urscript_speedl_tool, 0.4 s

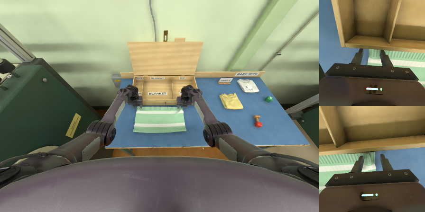R 189 754 467, 0 100 0, 100 0 1, 50. L -184 755 470, 0 100 0, 100 0 1, 50. Base. Head 0 57. Camera 785, 0 84 54, 100 0 0

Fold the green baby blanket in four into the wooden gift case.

speedl(in_tool([-0.030, -0.009, -0.086, 0.00, 0.00, 0.00]), a=5) # right
rq_move(139) # right
speedl(in_tool([-0.016, 0.008, -0.088, 0.00, 0.00, 0.00]), a=5) # left
rq_move(139) # left
set_base([0.000, 0.000, 0.000])
set_head([0.00, 0.00])
